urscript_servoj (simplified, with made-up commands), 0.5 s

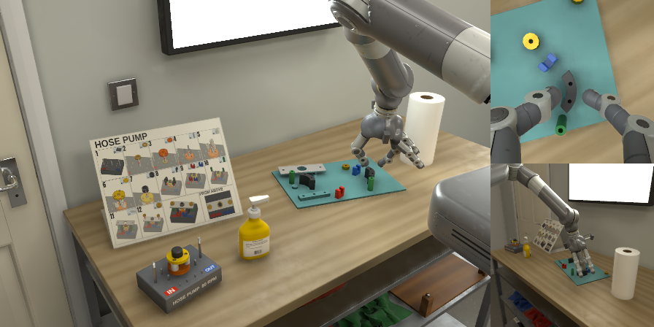R joints -29 64 -54 107 73 45 33, 634 -152 906, 24 -13 -96, -47 -88 0, 25, tips 0 -25 176, 30 125 157, 0 23 178, -30 125 157. Torso joints 875. Base. Camera -308 716 1535, 80 -38 -46, -44 -90 -1
servoj([-0.5035, 1.1221, -0.9493, 1.8663, 1.2766, 0.7884, 0.5802])
rq_move(214)
set_thumb([0.000, -0.025, 0.176])
set_index([0.030, 0.125, 0.157])
set_middle([0.000, 0.023, 0.178])
set_ring([-0.030, 0.125, 0.157])
set_torso([0.875])
set_base([0.000, 0.000, 0.0000])

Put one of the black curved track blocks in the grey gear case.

servoj([-0.4751, 1.1721, -0.8986, 1.8466, 1.3600, 0.7507, 0.5422])
rq_move(213)
set_thumb([0.000, -0.026, 0.176])
set_base([0.000, 0.000, 0.0005])
